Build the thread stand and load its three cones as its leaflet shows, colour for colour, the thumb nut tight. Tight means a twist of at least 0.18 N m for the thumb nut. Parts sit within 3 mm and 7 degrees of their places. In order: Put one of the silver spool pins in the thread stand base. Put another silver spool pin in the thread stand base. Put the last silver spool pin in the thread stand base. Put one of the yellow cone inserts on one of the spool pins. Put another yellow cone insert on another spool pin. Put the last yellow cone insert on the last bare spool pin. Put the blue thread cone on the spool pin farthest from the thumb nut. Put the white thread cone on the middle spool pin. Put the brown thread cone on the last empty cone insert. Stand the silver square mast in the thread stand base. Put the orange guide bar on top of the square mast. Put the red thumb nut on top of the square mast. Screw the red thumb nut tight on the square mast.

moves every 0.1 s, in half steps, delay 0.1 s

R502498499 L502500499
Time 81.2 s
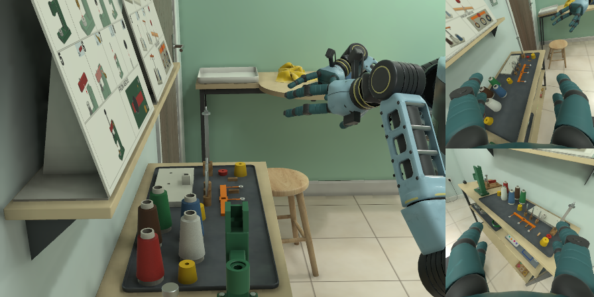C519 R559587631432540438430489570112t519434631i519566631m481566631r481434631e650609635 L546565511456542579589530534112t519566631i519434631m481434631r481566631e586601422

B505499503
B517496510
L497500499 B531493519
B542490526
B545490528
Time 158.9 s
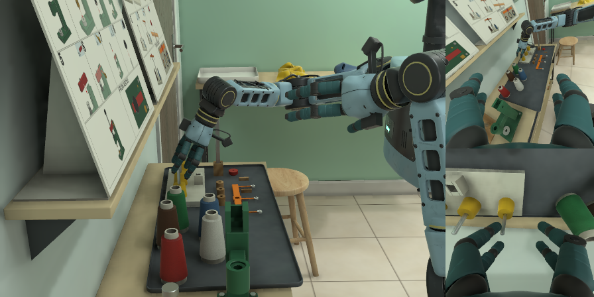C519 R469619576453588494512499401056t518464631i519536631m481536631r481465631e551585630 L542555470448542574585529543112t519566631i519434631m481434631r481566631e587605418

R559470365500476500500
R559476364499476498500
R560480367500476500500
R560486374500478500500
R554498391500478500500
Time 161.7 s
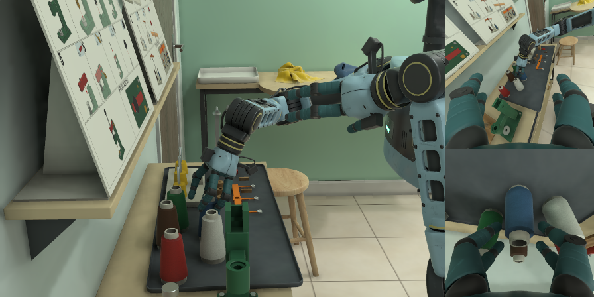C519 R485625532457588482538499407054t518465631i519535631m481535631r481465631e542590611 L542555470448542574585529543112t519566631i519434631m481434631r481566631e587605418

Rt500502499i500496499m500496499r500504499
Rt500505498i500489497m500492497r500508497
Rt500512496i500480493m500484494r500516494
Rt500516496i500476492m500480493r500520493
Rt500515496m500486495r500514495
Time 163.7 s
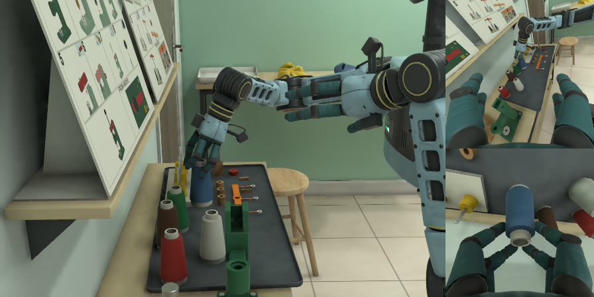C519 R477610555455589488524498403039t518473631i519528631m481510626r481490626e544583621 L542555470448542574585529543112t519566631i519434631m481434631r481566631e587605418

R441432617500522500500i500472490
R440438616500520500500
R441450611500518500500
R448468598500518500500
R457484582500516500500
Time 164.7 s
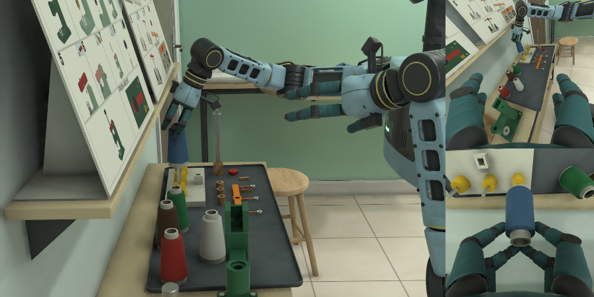C519 R461597586454589496505498400038t518474631i519528631m481507625r481494625e546576627 L542555470448542574585529543112t519566631i519434631m481434631r481566631e587605418

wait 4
R504508501
R504522501
R504546501
R503566501
R503580501
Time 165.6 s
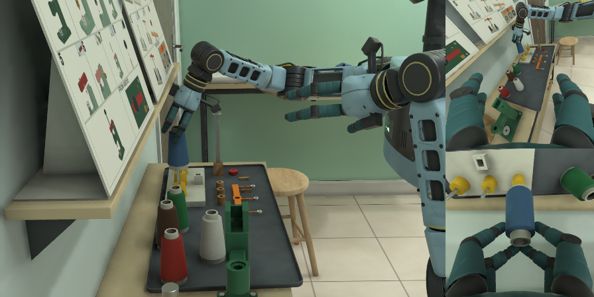C519 R461600586454589496504498400038t518474631i519528631m481507625r481494625e547577628 L542555470448542574585529543112t519566631i519434631m481434631r481566631e587605418

R503586501e511526507
R503574501
R503560501
R502546499500500500500
R504540499
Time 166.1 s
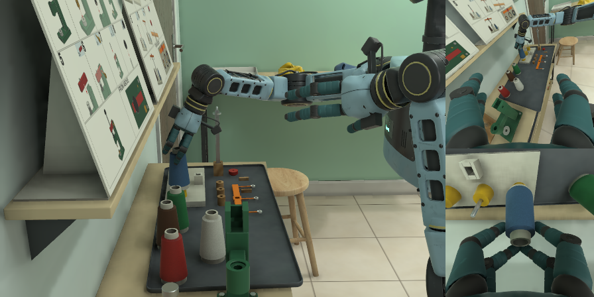C519 R461615586454589496504498400038t518474631i519528631m481507625r481494625e549582629 L542555470448542574585529543112t519566631i519434631m481434631r481566631e587605418

R504528499
hold
hold
R503500501
hold
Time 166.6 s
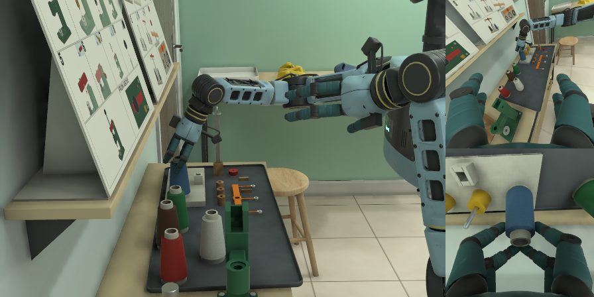C519 R461621586454589496505498400038t518474631i519528631m481507625r481494625e550584629 L542555470448542574585529543112t519566631i519434631m481434631r481566631e587605418

hold
Rt500509498i500486496m500498499r500502499
Rt501500500i500501500m500501500r500501500
Rt500498500i500502500m500502500r500498500
Rt500496500i500503500m500504500r500496500
Rt500491500i500508500m500517503r500483503
Rt500491500m500520504r500479504
Rt500497500i500503500m500519504r500480504
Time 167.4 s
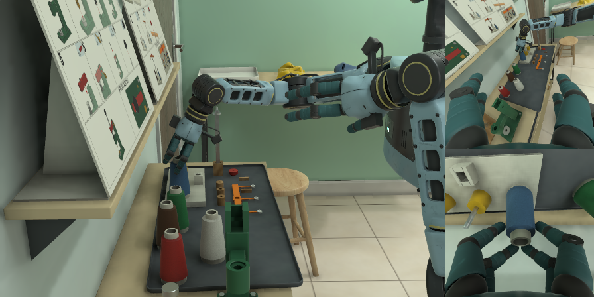C519 R461621586454589496505498400048t519469631i519533631m481513626r481488626e550584629 L542555470448542574585529543112t519566631i519434631m481434631r481566631e587605418

Ri500498500m500513503r500487503
Rr500492502
R503500501i500498500m500504501
Rr500497500
hold
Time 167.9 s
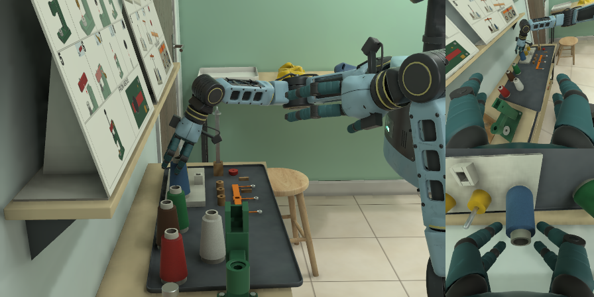C519 R461621586454589496505498400053t519465631i519534631m481533631r481467631e550584629 L542555470448542574585529543112t519566631i519434631m481434631r481566631e587605418

Rm500501500r500499500
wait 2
R507478502t500499500i500502500m500503500r500498500
R513456500
R523430487500498500500r500498500
R533420469501494502500t500499500
R542438434501490502500
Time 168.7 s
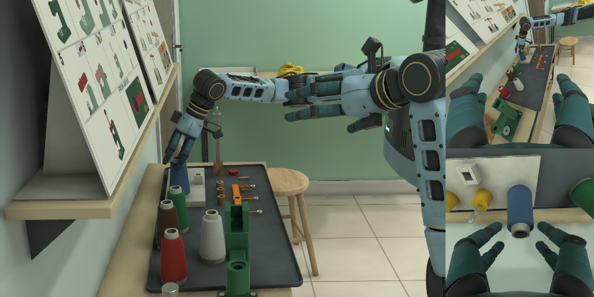C519 R462616585454589496505498400055t519465631i519536631m481536631r481465631e550583630 L542555470448542574585529543112t519566631i519434631m481434631r481566631e587605418

R547468402501488502500
R549494378501486502500
R549510365501484504500 L502500499
R550516363499482504500
R551516360499482504500
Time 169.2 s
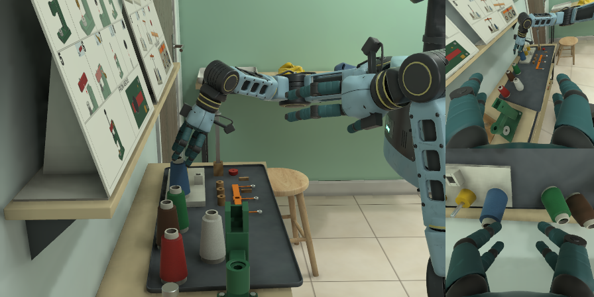C519 R471609568453588494512499401056t519464631i519536631m481536631r481464631e546582626 L542555470448542574585529543112t519566631i519434631m481434631r481566631e587605418

R552512362499480504500
R554508361499480504500
R554502361499480504500e471502426
R554500361498480505500
R555500360498482505500
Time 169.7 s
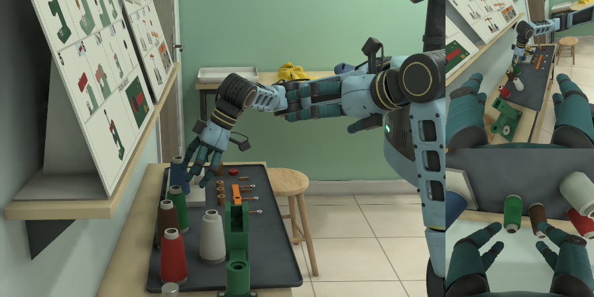C519 R480612541451586488524500403056t519464631i519536631m481536631r481464631e541585613 L542555470448543574585529543112t519566631i519434631m481434631r481566631e587605419

R553502366497482503500
R546510381499484503500
R535514404499484503500
R522514439
R514508467
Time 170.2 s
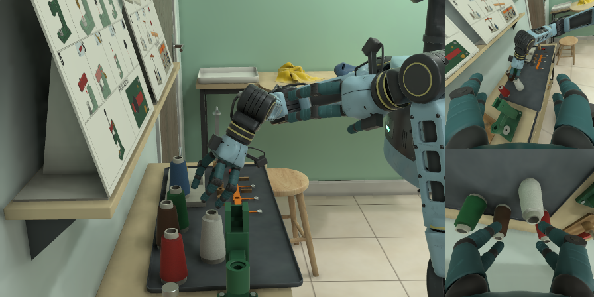C519 R489613516451585482535501406056t519464631i519536631m481536631r481464631e537585597 L542555470448542574585529543112t519566631i519434631m481434631r481566631e587605419

hold
hold
R503498501
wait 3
R501498504
hold
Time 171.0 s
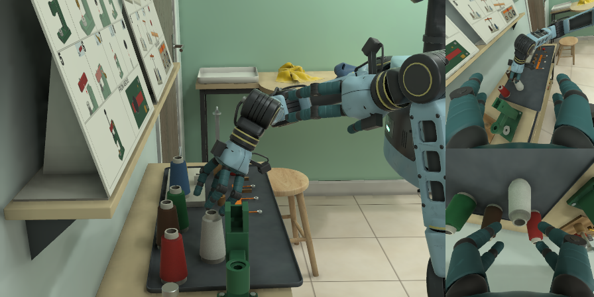C519 R490614511451585480538500407056t519464631i519536631m481536631r481464631e537586594 L542555470448542574585529543112t519566631i519434631m481434631r481566631e587605419

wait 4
R498518501
R493536498501498502500
R490548497
R490550495
R490544497
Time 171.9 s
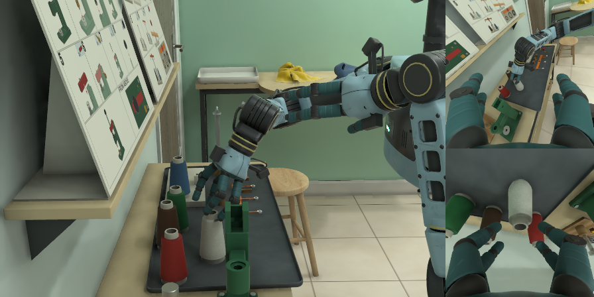C519 R489618511451585480538501408056t519464631i519536631m481536631r481464631e537587594 L542555470448542574585529543112t519566631i519434631m481434631r481566631e587605419

R493534498
R496522499498500501500
hold
R501504502
hold
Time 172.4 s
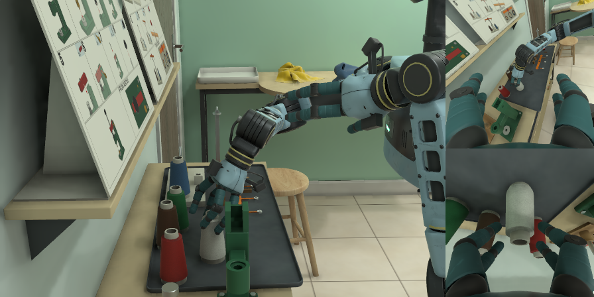C519 R488625510451585480539500408056t519464631i519536631m481536631r481464631e538590593 L542555470448542574585529543112t519566631i519434631m481434631r481566631e587605419

hold
hold
Rt500512500i500488500m500488500r500512500
hold
Rt500511500i500488500m500489500r500511500
Rt500503499i500493498m500494498r500506498
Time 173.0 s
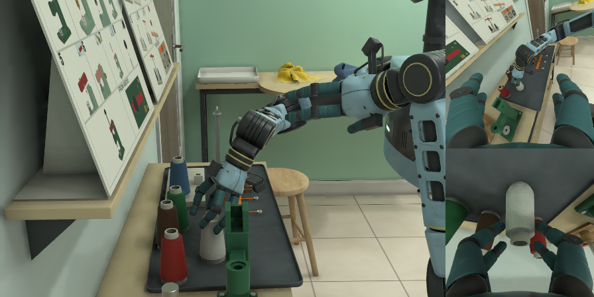C519 R488625510451585480539500408040t519473631i519529632m481527631r481473631e538590594 L542555470448542574585529543112t519566631i519434631m481434631r481566631e587605419

Rt500509497i500484495m500487496r500513496
Rt500515495i500475491m500480492r500520492
Rr500517494
Rt500518495i500473491m500487495r500513495
Rm500494498r500506498
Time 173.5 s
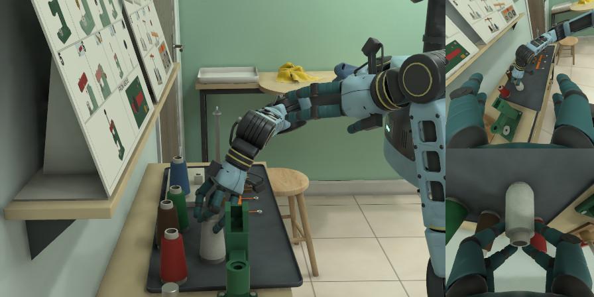C519 R488625510451585480539500408037t519474630i519527631m481509625r481492625e538590594 L542555470448542574585529543112t519566631i519434631m481434631r481566631e587605419

Rr500504499
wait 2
R500476511500502500500
R497456527500504500500
R490446561500508500500
R486448595500510500500
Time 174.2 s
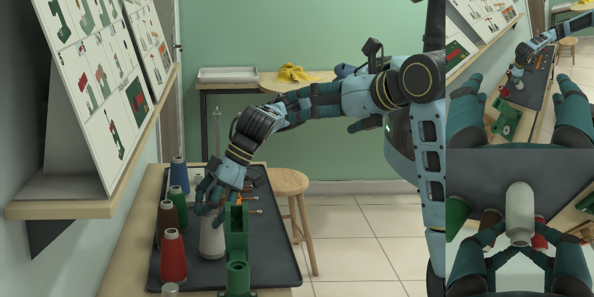C519 R487621512450584480538500407037t519474630i519527631m481507625r481494625e538589594 L542555470448542574585529543112t519566631i519434631m481434631r481566631e587605419

R483456623500510500500
R484462638500512500500
R489468645500512500500e529482609
R492470648500512500500
R497470648500512500500
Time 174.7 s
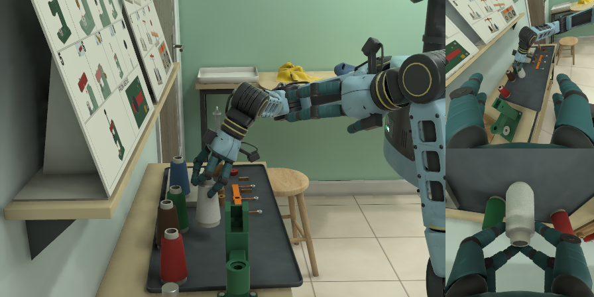C519 R484614535449584483531500405037t519474630i519527631m481507625r481494625e541587611 L542555470448542574585529543112t519566631i519434631m481434631r481566631e587605419

R497470648501512497500
R497468648501512497500
R494468647502512499500
R492466646502512499500
R486462643500512500500
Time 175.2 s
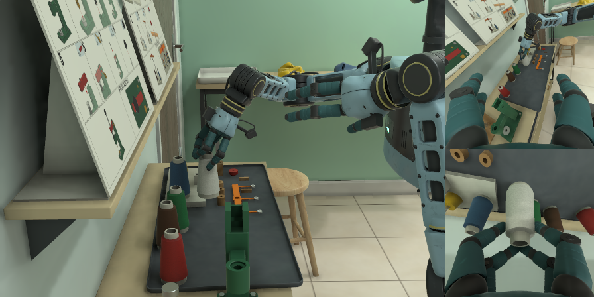C519 R483608563448584487524500403037t519474630i519527631m481507625r481494625e550583631 L542555470448542574585529543112t519566631i519434631m481434631r481566631e587605419

R478460642500514500500
R467458638500514500500
R457458628502514499500
R447460617502514499500
R432462606500514500500
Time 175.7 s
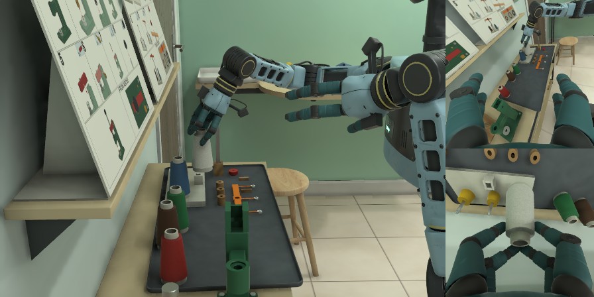C519 R477601590447585491515500401037t519474630i519527631m481507625r481494625e560578642 L542555470448542574585529543112t519566631i519434631m481434631r481566631e587605419

R421466593500514500500
R419478576501514502500
R429490556501514502500
R451498535
hold
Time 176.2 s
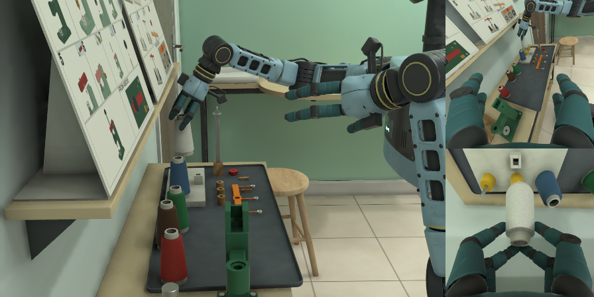C519 R462596606447585496507499400037t519474630i519527631m481507625r481494625e557576640 L542555470448543574585529543112t519566631i519434631m481434631r481566631e587605418

hold
hold
hold
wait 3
R501498497
hold
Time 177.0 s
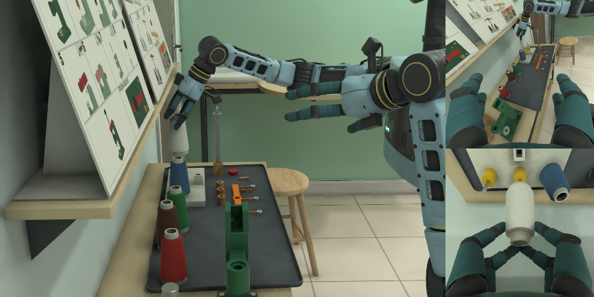C519 R460596607447585497505500400037t519474630i519527631m481507625r481494625e555576638 L542555470448543574585529543112t519566631i519434631m481434631r481566631e587605418

hold
hold
hold
R504498499
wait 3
R503508501
R505522502
